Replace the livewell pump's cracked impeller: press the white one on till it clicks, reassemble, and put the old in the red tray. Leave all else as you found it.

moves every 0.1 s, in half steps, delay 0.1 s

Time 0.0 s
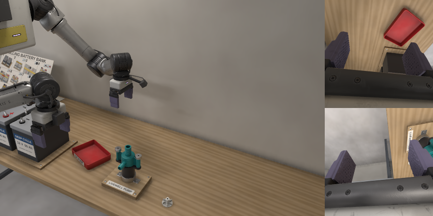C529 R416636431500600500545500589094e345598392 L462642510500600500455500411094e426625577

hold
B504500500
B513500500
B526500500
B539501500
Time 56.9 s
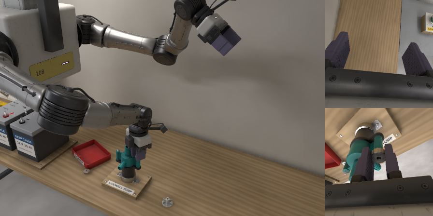C529 R485669450500600500565500424022e443586390 L556558447573557463455500411094e509586524

hold
hold
R500500500500500500510
R500500500500500500506
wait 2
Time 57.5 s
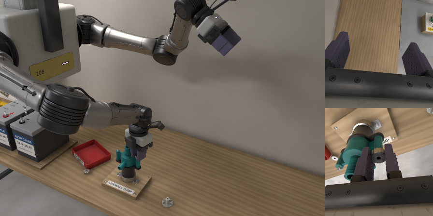C529 R485669450500600500574500433022e444585390 L556558447573557463455500411094e509586524

hold
hold
R500500500500502500500
R500500500500526500500
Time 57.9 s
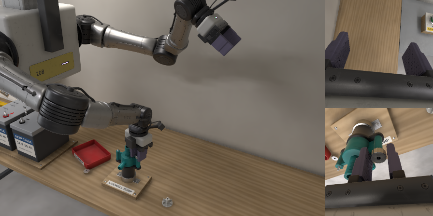C529 R485669450500600500574500433028e444585390 L556558447573557463455500411094e509586524

R500500500500558500500e500502500
R500500500500584500500
R500500500500600500500
R500502500500608500500e494512495
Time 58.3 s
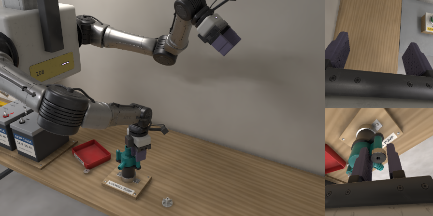C529 R485668450500600500543500410028e443586390 L556558447573557463455500411094e509586524

R500500500500610500500
R500500500500610500500
R500500500500610500500e494510495
R500500500500610500500
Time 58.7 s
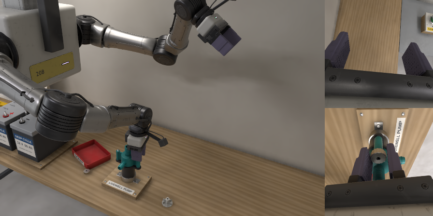C529 R485669450500600500463500407028e442590388 L556558447573557463455500411094e509586524

R500500500500610500500
R500500500500610500500
R500500500500610500500e496514499
R500500500500610500500
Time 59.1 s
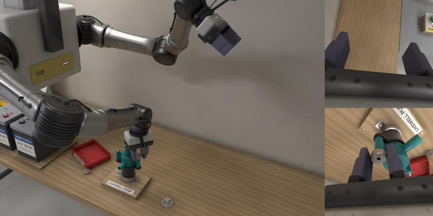C529 R485669450500600500406500466028e441593388 L556558447573557463455500411094e509586524

R500500500500610500500
R500502500500610500500e493516496
R500500500500610500500
R500500500500610500500
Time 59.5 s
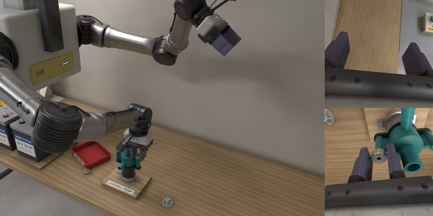C529 R485669450500600500412500547028e439596387 L556558447573557463455500411094e509586524

R500500500500610500500
R500500500500598500500e494516500
R500500500500582500500
R500500500500552500500
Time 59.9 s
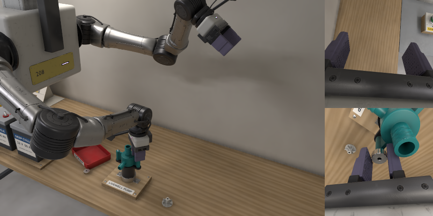C529 R485669450500600500472500596028e438601387 L556558447573557463455500411094e509586524

R500502500500520500500
hold
hold
R500498500500500500472
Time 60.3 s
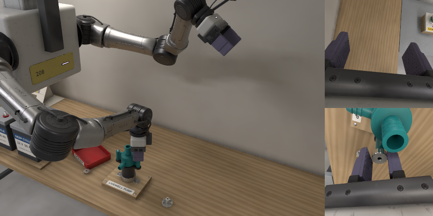C529 R485669450500600500495500600028e437602387 L556558447573557463455500411094e509586524

hold
R500500500
hold
hold
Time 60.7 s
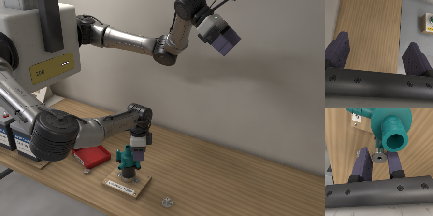C529 R485669450500600500496500600025e437602387 L556558447573557463455500411094e509586524

hold
R499500499500498500500
R499500499500474500500
R499500499500442500500
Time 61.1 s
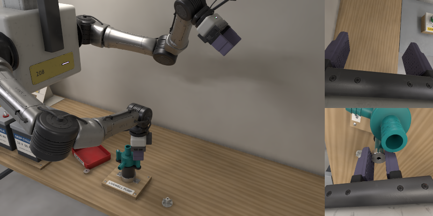C529 R485669450500600500492500600022e437602387 L556558447573557463455500411094e509586524

R499500499500416500500e510476501
R499500499500398500500
R499500499500390500500
R499500499500390500500
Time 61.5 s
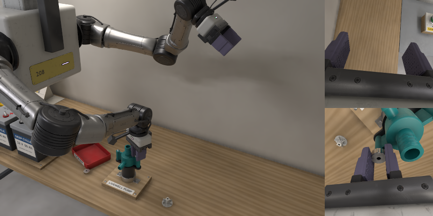C529 R485669450500600500432500574022e439598387 L556558447573557463455500411094e509586524

R500500497500390500500
R500500497500390500500e509476502
R500500497500390500500
R500500497500390500500
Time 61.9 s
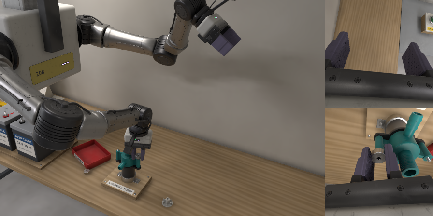C529 R485669450500600500400500499022e440594387 L556558447573557463455500411094e509586524

R500500497500390500500
R500500497500390500500e507480504
R500500497500390500500
R501500499500390500500
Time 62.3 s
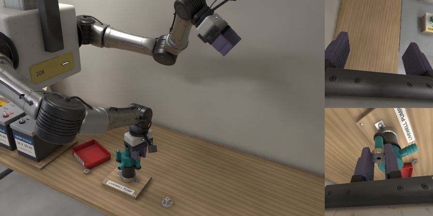C529 R485668450500600500434500425022e442591388 L556558447573557463455500411094e509586524

R500500500499390499500
R500498500499390499500e507484507
R500498500500390500500
R501498499501392501500e504480501
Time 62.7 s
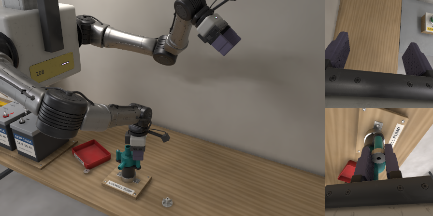C529 R485668450500600500511500401022e443588389 L556558447573557463455500411094e509586524

R500496500500402500500
R500496500500416500500
R500496500500448500500
R500498500500482500500
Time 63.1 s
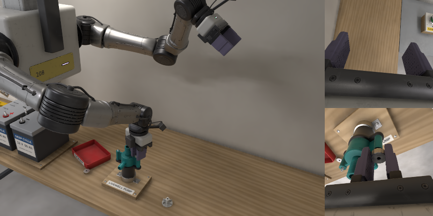C529 R485668450500600500571500430022e444585390 L556558447573557463455500411094e509586524

R500500500
R500500500500500500500
hold
R500486500
R503468500
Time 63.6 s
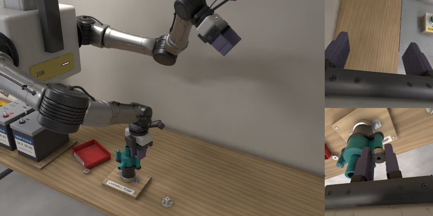C529 R485668450500600500574500433022e444584390 L556558447573557463455500411094e509586524

R514470499500510500500
R528486499500520500500
R551510501500530500500
R571532500500538500500e520526540
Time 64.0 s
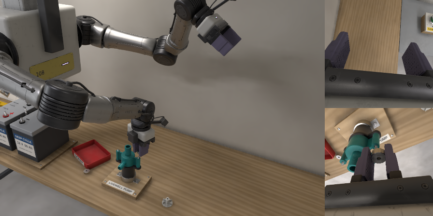C529 R487663449500600500570500429022e444582390 L556558447573557463455500411094e509586524

R576550500500542500500
R572562498501542499500
R564576499500542497500
R555584499499544499500
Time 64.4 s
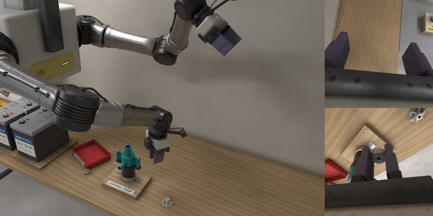C529 R504672449499600500544501410022e449591400 L556558447573557463455500411094e509586524

R541590500500538500500
R527592500499530499500e500566568
R513586501499518499500e494558563
R504572501500508497500e492550550
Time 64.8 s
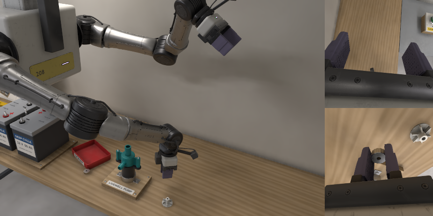C529 R513691449499600500517500401022e450607415 L556558447573557463455500411094e509586524

R501552499e493536534
R500532500
R500516500
hold
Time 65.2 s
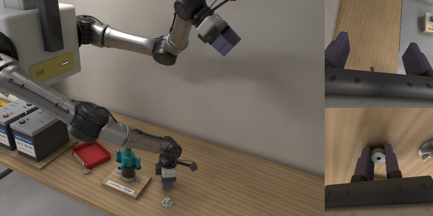C529 R514703449500600500513500401022e448615424 L556558447573557463455500411094e509586524

hold
R500502500500500500514
hold
hold
hold
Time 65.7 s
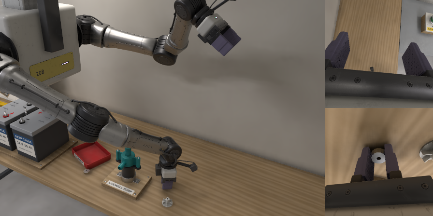C529 R514704449500600500513500401022e448615424 L556558447573557463455500411094e509586524

R500498500
R499478499
R499450499500498500500
R496420499500490500500
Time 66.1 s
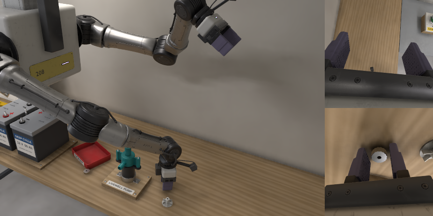C529 R514702450500600500513500401036e449614423 L556558447573557463455500411094e509586524

R492402500501482501500e509426437
R480396501501478501500e507420436
R469398504499474501500e499422439
R454404506499472501500e492426441
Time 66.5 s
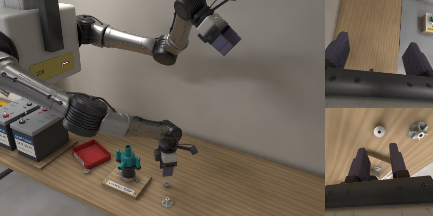C529 R512682450501600501525500403036e450599409 L556558447573557463455500411094e509586524

R441410508501474501500e488430442
R427422512501474501500e484436447
R414434513500472503500
R406454514500472503500
